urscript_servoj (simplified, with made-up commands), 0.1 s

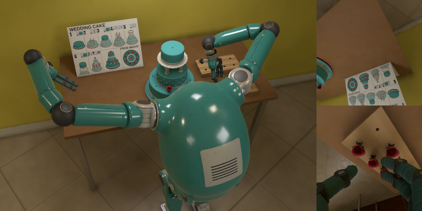R joints 127 86 -104 131 -76 89 -68, 344 -296 846, -25 -24 -94, 70 -71 0, 35, tips 0 -27 145, 12 25 147, -12 25 147. L joints 89 119 -55 83 -55 87 41, 449 540 1026, 25 -24 -94, 69 72 0, 126, tips 0 102 126, 12 -101 129, -12 -102 128. Torso joints 371. Base. Camera -726 485 2104, 61 -24 -76, -37 -93 0
right: servoj([2.2195, 1.5076, -1.8198, 2.2834, -1.3324, 1.5474, -1.1919])
right: rq_move(185)
right: set_thumb([0.000, -0.027, 0.145])
right: set_index([0.012, 0.025, 0.147])
right: set_middle([-0.012, 0.025, 0.147])
left: servoj([1.5551, 2.0706, -0.9580, 1.4491, -0.9579, 1.5216, 0.7215])
left: rq_move(0)
left: set_thumb([0.000, 0.102, 0.126])
left: set_index([0.012, -0.101, 0.129])
left: set_middle([-0.012, -0.102, 0.128])
set_torso([0.371])
set_base([0.000, 0.000, 0.0000])

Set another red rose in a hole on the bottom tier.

right: servoj([2.1528, 1.6229, -1.8365, 2.2183, -1.3655, 1.4747, -1.1449])
right: set_thumb([0.000, -0.026, 0.145])
right: set_middle([-0.012, 0.026, 0.147])
left: servoj([1.5548, 2.0688, -0.9571, 1.4478, -0.9603, 1.5229, 0.7222])
left: set_thumb([0.000, 0.102, 0.125])
left: set_index([0.012, -0.103, 0.129])
left: set_middle([-0.012, -0.102, 0.129])
